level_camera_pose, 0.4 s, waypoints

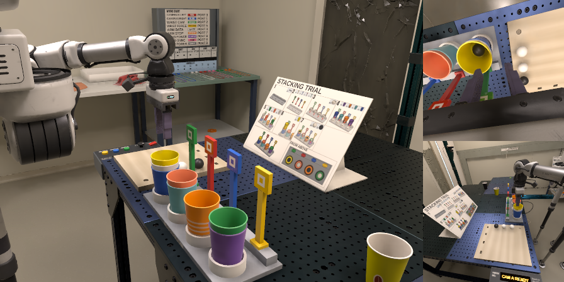R -127 299 883, 0 100 0, -50 0 87, 39. Base. Camera 492, 0 35 94, 100 -1 0
R468575471500600500450500587039 B500500500

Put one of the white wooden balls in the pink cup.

R465590490500600500450500587055
